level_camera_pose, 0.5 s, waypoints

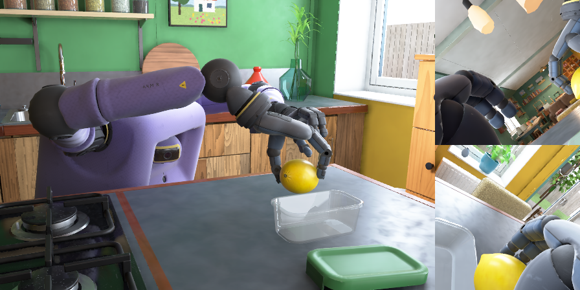R 139 200 665, 21 98 -3, 96 -22 -20, 51, tips 16 7 106, 26 73 107, 7 73 107. L 202 189 854, 27 59 -76, -22 81 54, 44, tips 17 -10 106, 26 -70 107, 7 -70 107. Camera 329, 0 23 97, 100 0 0
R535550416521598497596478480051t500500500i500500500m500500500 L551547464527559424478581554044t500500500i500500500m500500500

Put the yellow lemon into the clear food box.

R545554426521598501598479501036t502515499i500489499m500494500
